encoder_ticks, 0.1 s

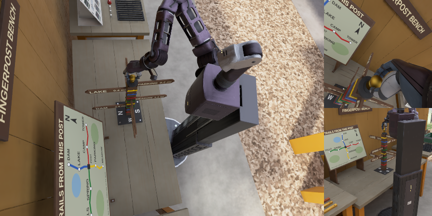R joints 125 36 -121 140 63 -68 104, 404 -65 513, -1 0 -100, 99 10 -1, 24, tips 12 21 104, 20 58 105, 5 58 105, -9 34 54, -18 33 48. Torso joints 851. Base. Camera 349 396 1303, -13 -39 -91, -97 -15 20
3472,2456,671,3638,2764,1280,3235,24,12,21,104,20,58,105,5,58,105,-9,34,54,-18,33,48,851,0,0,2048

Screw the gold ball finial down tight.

3552,2278,612,3590,2917,1206,3579,8,17,57,87,18,38,98,5,39,96,-9,34,52,-17,33,46,850,0,0,2048
